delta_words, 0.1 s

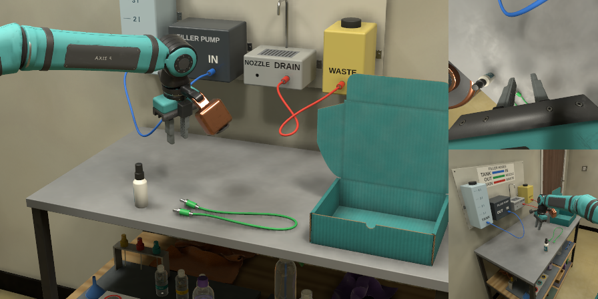R -133 652 1732, -4 98 22, 78 -11 62, 31. Base. Camera 809, -1 37 93, 100 2 0

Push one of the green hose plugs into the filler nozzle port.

R right 24 down 30 near 53 tipnear 1 ccw 11 tipleft 6 B500500500
